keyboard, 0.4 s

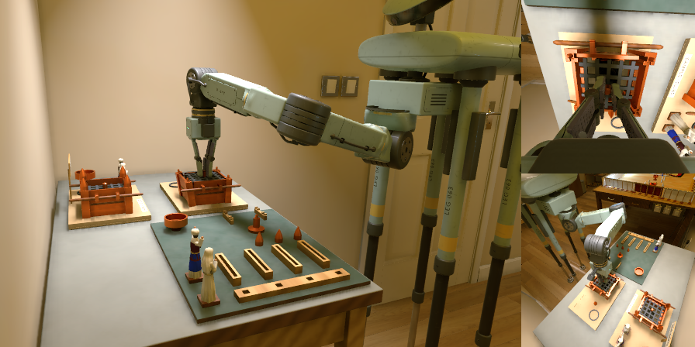R -151 280 1109, 1 100 0, -90 1 -44, 9. Base. Camera 383, 1 25 97, 100 -3 0

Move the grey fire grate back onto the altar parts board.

> r25 s1 q1 x9
